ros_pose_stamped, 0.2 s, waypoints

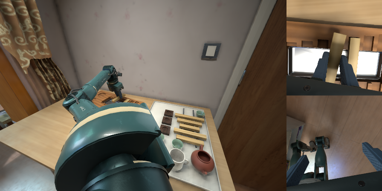R 336 -344 1115, 0 0 -100, 0 -100 0, 110. L 68 802 885, 20 16 -97, 61 -79 0, 23. Base. Head 75 29. Camera 53 88 1269, 23 85 -48, 96 -27 0
right_pose: {position: {x: 0.3356, y: -0.3441, z: 1.1147}, orientation: {x: -1.000, y: 0.000, z: 0.000, w: 0.000}}
right_gripper: {position: 0.1100}
left_pose: {position: {x: 0.0680, y: 0.8024, z: 0.8852}, orientation: {x: -0.939, y: -0.319, z: -0.123, w: 0.044}}
left_gripper: {position: 0.0230}
base: {forward: 0.0000, left: 0.0000, turn_left: 0.000}
head: {pan: 1.302, tilt: 0.500}

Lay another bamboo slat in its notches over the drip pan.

right_pose: {position: {x: 0.3357, y: -0.3440, z: 1.1148}, orientation: {x: -1.000, y: 0.000, z: 0.000, w: 0.000}}
left_pose: {position: {x: 0.0256, y: 0.8242, z: 0.8802}, orientation: {x: -0.919, y: -0.372, z: -0.121, w: 0.051}}
left_gripper: {position: 0.0130}
head: {pan: 1.300, tilt: 0.500}
